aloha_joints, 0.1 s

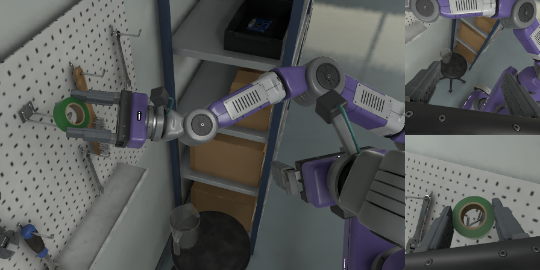R joints -14 63 40 58 -2 -33 100, 713 187 1487, 85 44 29, 28 -84 46, 59. L joints -31 -22 -25 95 14 84 124, 307 203 1515, 30 -69 -65, -87 -48 10, 94. Torso joints 402. Camera 350 581 1912, 22 -68 -70, -95 -31 0
[-0.537, -0.382, -0.440, 1.659, 0.250, 1.459, 2.167, 1.00, -0.236, 1.101, 0.693, 1.021, -0.037, -0.570, 1.752, 0.63, 0.402]

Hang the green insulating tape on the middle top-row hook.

[-0.537, -0.382, -0.441, 1.659, 0.251, 1.460, 2.166, 1.00, -0.238, 1.138, 0.697, 0.971, -0.068, -0.554, 1.768, 0.52, 0.402]
